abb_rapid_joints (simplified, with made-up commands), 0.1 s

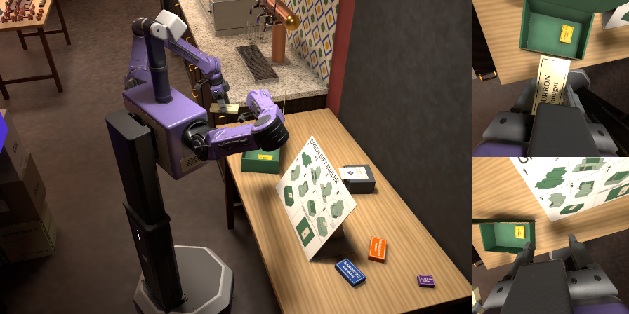R joints 170 59 24 143 -54 -82 123, 371 -241 292, 26 -6 -96, -58 -80 -10, 71. L joints 142 43 47 129 -52 -61 38, 412 106 276, 18 -21 -96, -74 -67 0, 54. Torso joints 810. Base. Camera -570 -1200 1279, 48 61 -62, 77 -64 -3
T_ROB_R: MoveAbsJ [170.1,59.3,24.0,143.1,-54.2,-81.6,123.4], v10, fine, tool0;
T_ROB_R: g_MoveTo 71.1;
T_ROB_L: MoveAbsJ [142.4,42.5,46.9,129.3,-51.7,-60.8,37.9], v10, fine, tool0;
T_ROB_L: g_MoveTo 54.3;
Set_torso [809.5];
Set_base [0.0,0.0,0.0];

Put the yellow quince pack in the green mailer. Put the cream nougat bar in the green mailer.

T_ROB_R: MoveAbsJ [171.9,84.7,27.4,143.3,-49.9,-111.3,129.6], v1500, fine, tool0;
T_ROB_R: g_MoveTo 74.2;
T_ROB_L: MoveAbsJ [141.8,42.0,46.9,128.7,-52.0,-60.4,37.9], v40, fine, tool0;
T_ROB_L: g_MoveTo 44.5;
